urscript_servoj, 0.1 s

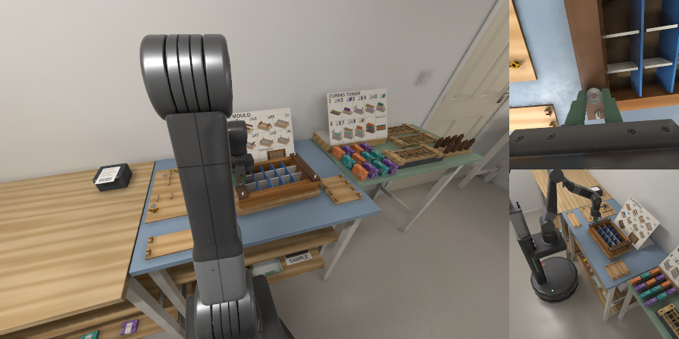R joints 6 25 96 0 59 -6, 469 -110 979, 0 0 -100, 0 -100 0, 23. Torso joints 437. Base. Camera -86 -23 1490, 76 -20 -62, -26 -97 0
servoj([0.1081, 0.4281, 1.6766, 0.0005, 1.0375, -0.1091])
rq_move(202)
set_torso([0.437])
set_base([0.000, 0.000, 0.0000])

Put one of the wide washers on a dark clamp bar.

servoj([0.1080, 0.4295, 1.6793, 0.0006, 1.0330, -0.1089])
rq_move(209)
